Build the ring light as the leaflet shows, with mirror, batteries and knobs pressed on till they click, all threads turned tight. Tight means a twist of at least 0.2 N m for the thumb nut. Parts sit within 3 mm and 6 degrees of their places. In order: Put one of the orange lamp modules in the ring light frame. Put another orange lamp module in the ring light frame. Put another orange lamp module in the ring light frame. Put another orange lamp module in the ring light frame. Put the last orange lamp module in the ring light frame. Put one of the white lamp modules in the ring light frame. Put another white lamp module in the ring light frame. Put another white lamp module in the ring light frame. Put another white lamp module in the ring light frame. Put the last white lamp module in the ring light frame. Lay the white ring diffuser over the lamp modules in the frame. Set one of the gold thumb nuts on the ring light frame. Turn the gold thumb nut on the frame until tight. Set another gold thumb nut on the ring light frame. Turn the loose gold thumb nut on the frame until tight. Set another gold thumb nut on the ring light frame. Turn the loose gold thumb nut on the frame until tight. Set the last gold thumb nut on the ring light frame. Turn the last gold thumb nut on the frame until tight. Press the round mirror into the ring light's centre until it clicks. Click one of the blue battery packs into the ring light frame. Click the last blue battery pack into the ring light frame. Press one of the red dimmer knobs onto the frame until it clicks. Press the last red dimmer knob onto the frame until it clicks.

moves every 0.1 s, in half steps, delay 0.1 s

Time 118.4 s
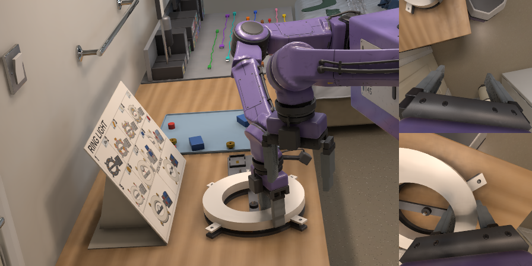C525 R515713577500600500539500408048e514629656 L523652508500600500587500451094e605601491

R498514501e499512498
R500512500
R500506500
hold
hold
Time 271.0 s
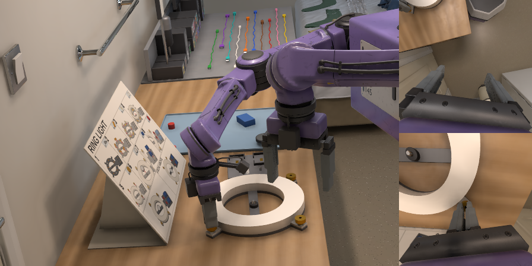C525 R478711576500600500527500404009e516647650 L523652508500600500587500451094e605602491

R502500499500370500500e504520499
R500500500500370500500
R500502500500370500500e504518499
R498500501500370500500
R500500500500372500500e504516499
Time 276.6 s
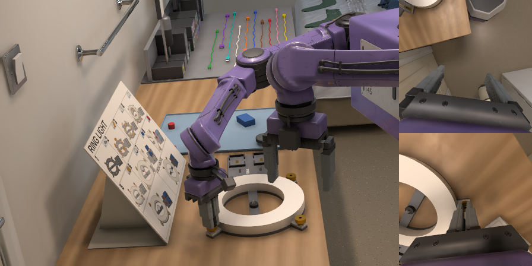C525 R478712575500600500435500424009e516645650 L523652508500600500587500451094e605601490

R502498499500374500500e503518501
R499500503500372500500
R500502500500370500500e503518501
R498500501500370500500
R500500500500370500500e504520499
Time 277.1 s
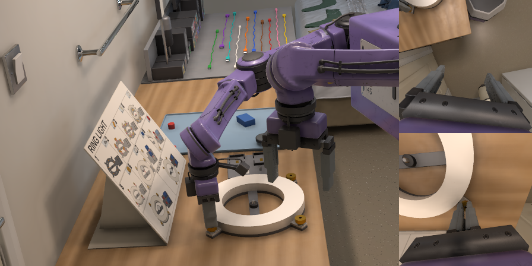C525 R478711575500600500518500402009e516648650 L523652508500600500587500451094e605601490

R500500500500370500500
R501502502500370500500e503518501
R500502500500370500500
R500500500500370500500e504516499
R500500500500370500500
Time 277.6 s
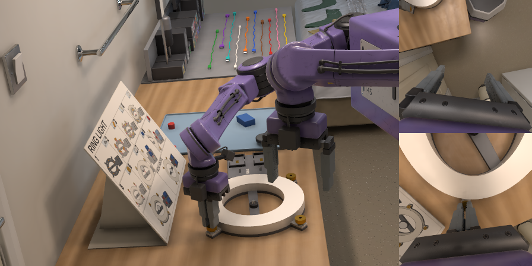C525 R478711576500600500591500459009e517651650 L523652508500600500587500451094e605602491

R502500499500370500500e506518498
R501500502500370500500
R500500500500372500500
R500500500500372500500e504510499
R502502499500370500500
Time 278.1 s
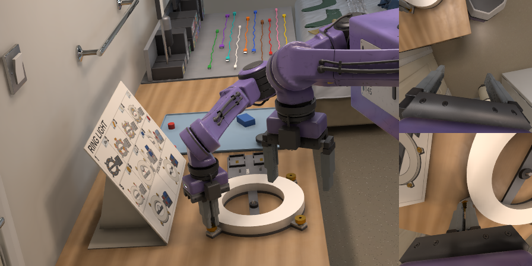C525 R478711576500600500586500551009e517654650 L523652508500600500587500451094e605601491

R502500499498370501500e503514501
R500500500498370501500
R499500503500370500500e504512501
R500500500500370500500
R500500500500370500500e505514496
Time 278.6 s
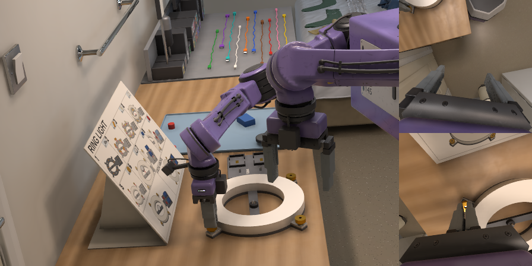C525 R478711576500600500498500600009e518656649 L523652508500600500587500451094e605601491

R500500500500370500500
R500500500500370500500e506512498
R500500500498378501500
R500500500498414501500
R501500502500454500500
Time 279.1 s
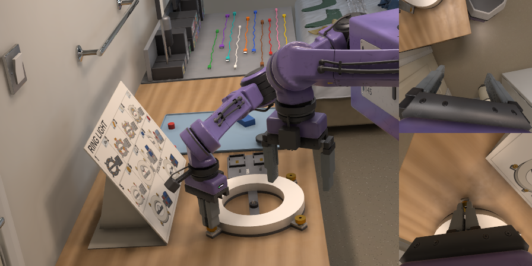C525 R478711575500600500423500564009e519658649 L523652508500600500587500451094e605601491

hold
hold
R500500500
hold
R500506500
R500512500500508500500
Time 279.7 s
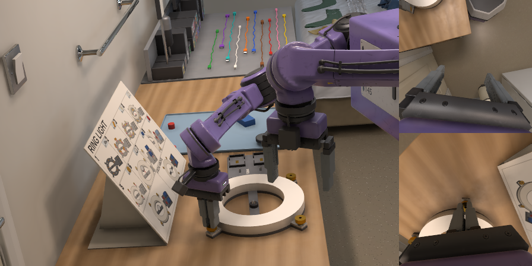C525 R478711575500600500412500547009e519658649 L523652508500600500587500451094e605601491

R500512500500542500500e504508499
R500512500500584500500e502506499
R500512500500616500500e501504502
R500514500500628500500e499500503
R500514500500632500500e499498503
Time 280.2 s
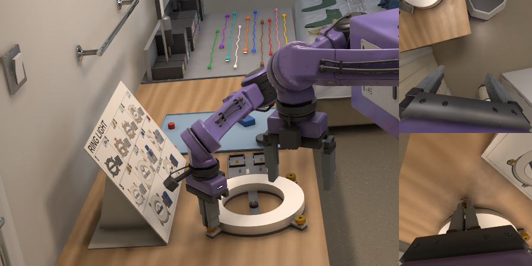C525 R478711575499600500443500582009e519658649 L524652508500600500587500451094e605601490

R500514500499632498500e499498503
R500516500499632498500e498498501
R500516500499632498500e496494501
R500516500500632500500e496494501
R498516501500632500500e499498503
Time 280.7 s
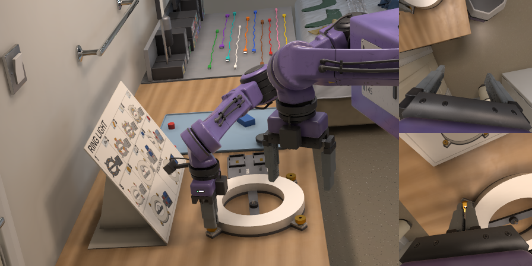C525 R478712575500600500544500590009e518656649 L524651508500600500587500451094e605601490

R498518501500632500500
R498518501499632498500e498498501
R498518501499632498500e498498501
R498520501500632500500
R498520501500632500500e498498501
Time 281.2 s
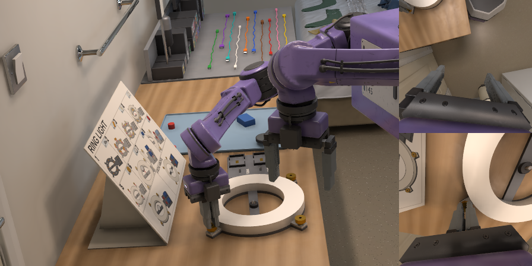C525 R479712575500600500597500525009e518654650 L524651508500600500587500451094e605602490

R498520501500632500500e498496501
R498520501499630498500e498496501
R498520501500630500500e498496501
R498520501500632500500e498496501
R498520501502632499500e502500499
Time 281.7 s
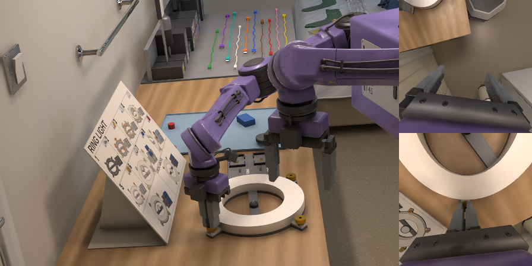C525 R479712575499600500576500436009e517652650 L524651508500600500587500451094e605601490

R498520501499632498500e498494501
R498520501499632498500e498492501
R498520501500632500500e498492501
R498520501500632500500e498494501
R498520501500632500500e498494501
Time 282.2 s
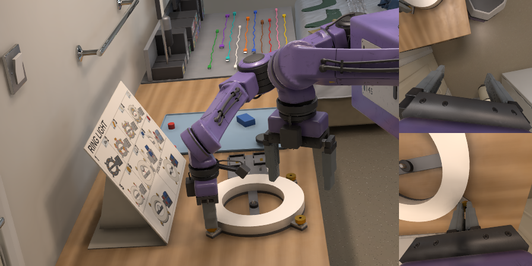C525 R478712575500600500491500400009e516649650 L524651508500600500587500451094e605601491

R500518500499624498500e498492501
R500508500499590498500e498494501
R500500500500542500500
R500498500500474500500
R500498500500420500500e501506504
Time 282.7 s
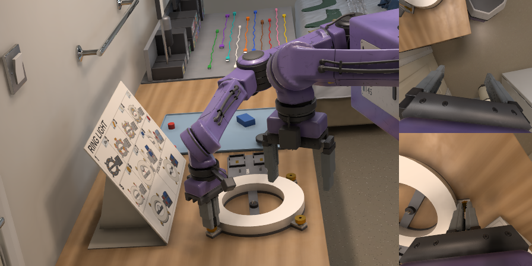C525 R478712575500600500432500427009e516647650 L523652508500600500587500451094e605602491

R500498500500386500500
R500498500500374500500e504520501
R500500500500370500500
R500500500500370500500
R501502502500370500500e503516501
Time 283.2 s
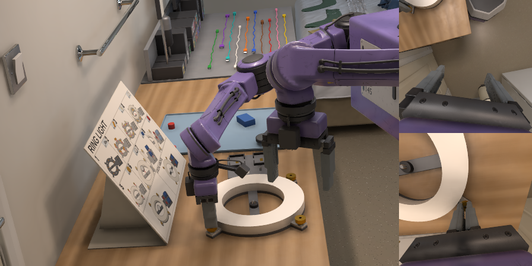C525 R478711575500600500509500400009e516649650 L523652508500600500587500451094e605601491

R500500500500370500500
R501500502500370500500e504522499
R500500500500370500500
R500500500500370500500
R500500500500370500500e504512499
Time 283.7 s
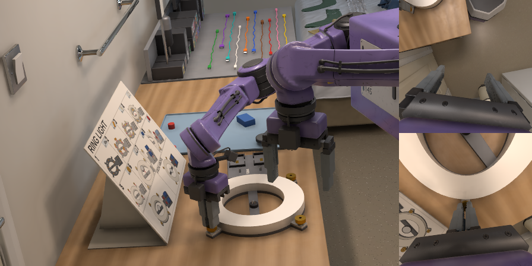C525 R478711575500600500587500450009e517652650 L523652508500600500587500451094e605601490

R500500500500370500500
R500500500500370500500e504514499
R500500500500372500500
R500500500500372500500e506516498
R500500500500370500500
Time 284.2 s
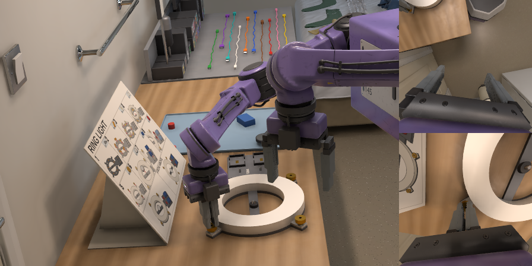C525 R478711575500600500591500542009e518654650 L523652508500600500587500451094e605602491

R500500500500370500500e506514498
R501502502500370500500
R500502500498370501500e503512501
R500500500498370501500
R500500500498370501500e502510499
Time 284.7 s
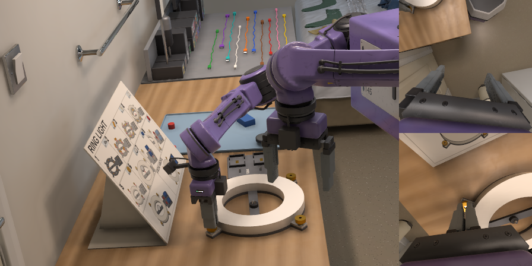C525 R478711575500600500517500598009e518657649 L523652508500600500587500451094e605601491

R501500502500370500500e506514498
R500500500500370500500
R500500500500370500500
R500500500500378500500e503506497
R500500500500414500500
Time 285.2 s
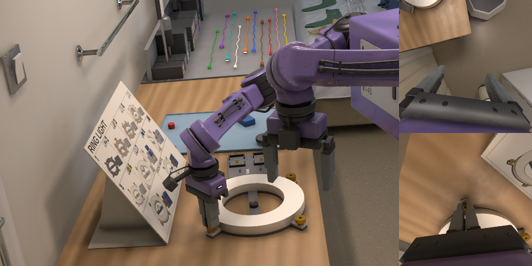C525 R478711575500600500429500571009e519658649 L523652508500600500587500451094e605601491

R500500500500454500500
hold
hold
hold
R500506500
R500512500500508500500
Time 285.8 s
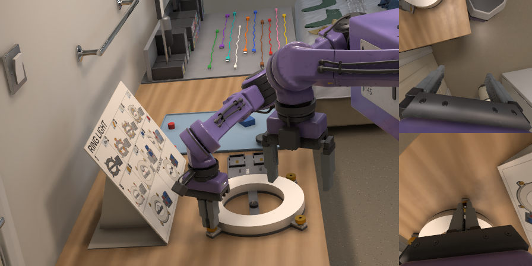C525 R478711575500600500412500547009e519659649 L523652508500600500587500451094e605601491

R501512502500544500500
R501512502500588500500e501504502
R501512502500620500500e499502503
R500514500500634500500e501502502
R500514500500636500500e499498503
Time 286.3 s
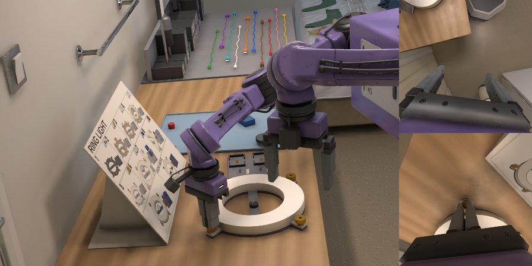C525 R478712575500600500437500577009e519659649 L524652508500600500587500451094e605601490

R500514500499636498500e498500501
R500516500499636498500e497498503
R500516500499638498500e497498503
R500516500500638500500e496496501
R502518499500638500500e498498501
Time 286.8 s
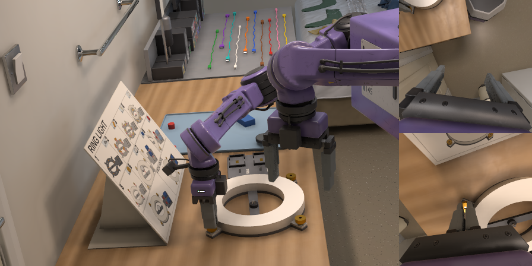C525 R478712576500600500530500595009e518657649 L524652508500600500587500451094e605602490

R504518499499638498500e498500501
R501518496499638498500e500498500
R501520496499636498500e497496499
R500520494500636500500e499496498
R499520496500638500500e500498500
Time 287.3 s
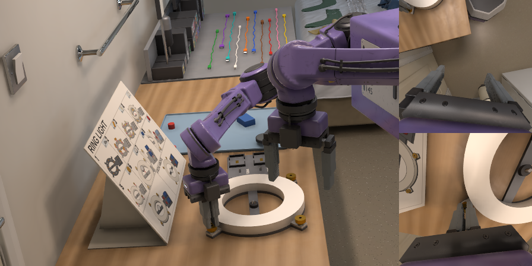C525 R478712576500600500596500526008e518655650 L524651509500600500587500451094e605602490

R499518496500632500500e500498500
R497506497500594500500
R497494497500552500500
R495490497
R497486499500506500530
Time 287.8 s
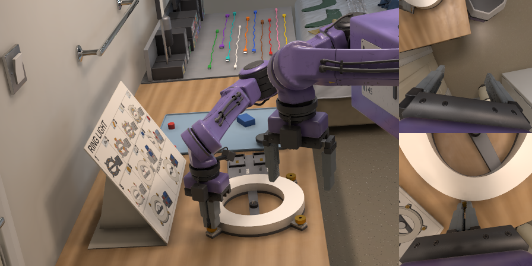C525 R479712576500600500587500450009e517653650 L524652508500600500587500451094e605602490

hold
R503492501
hold
hold
hold
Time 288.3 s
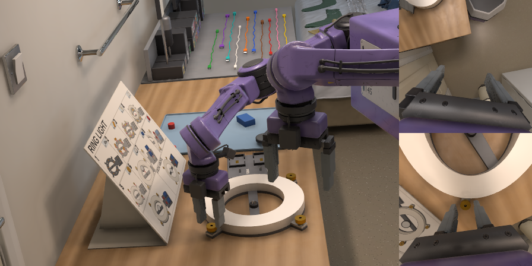C525 R478710575500600500585500448039e517652650 L523652508500600500587500451094e605601491

hold
R499506498
R497514497
R497520497
R499520498
R500516500
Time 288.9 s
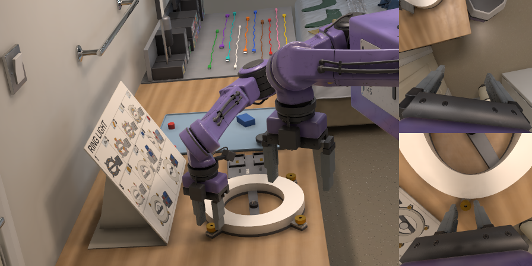C525 R478712575500600500585500448039e517653649 L523652508500600500587500451094e605601491

R500512500
hold
R500504500
hold
R501500502500500500473
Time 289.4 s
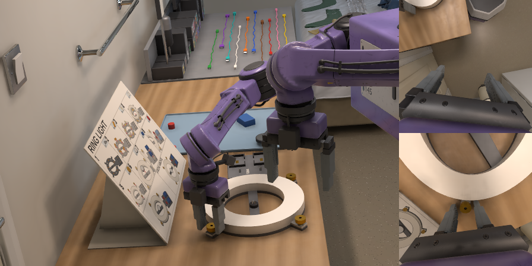C525 R478714575500600500585500448039e518654649 L523652508500600500587500451094e605601491

hold
hold
R500500500
hold
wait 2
R500500500500510500500
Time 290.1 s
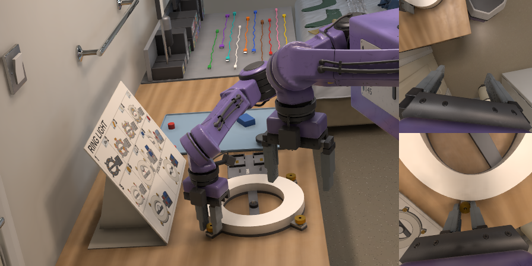C525 R478714575500600500585500448024e518654649 L523652508500600500587500451094e605601490

R500500500500522500500
R500500500500530500500e503506501
R501500502500532500500
R501500502500532500500
R500500500500534500500
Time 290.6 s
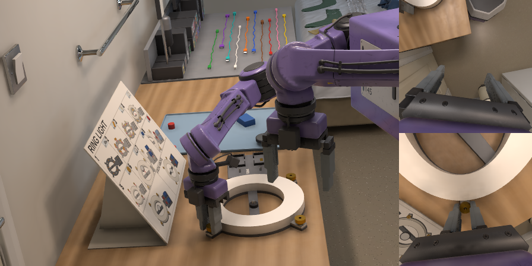C525 R478714575500600500574500433023e518654649 L523652508500600500587500451094e605601490

R500500500500534500500
R498500501500536500500
R500500500500536500500
R500500500500492500500
hold
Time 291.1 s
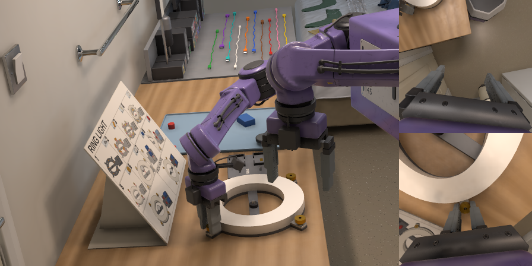C525 R478714575500600500559500419024e518653649 L523652508500600500587500451094e605601490

hold
hold
hold
R500500500500498500510
R500496500500498500508
